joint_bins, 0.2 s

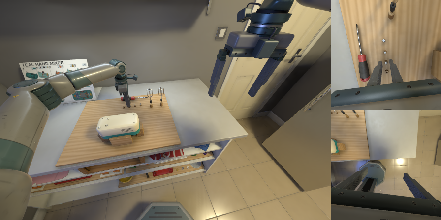R joints 126 47 -92 118 -56 100 -107, 452 -225 1194, 0 0 -100, 0 -100 0, 128. L joints 88 33 -90 73 89 -88 -36, 731 259 905, 0 0 -100, -97 -25 0, 25. Torso joints 676. Base. Camera 139 0 1406, 73 0 -69, 0 -100 0

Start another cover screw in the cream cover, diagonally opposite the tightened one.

128 128 128 128 128 128 128 255 128 128 128 128 128 128 128 50 128 128 128 128
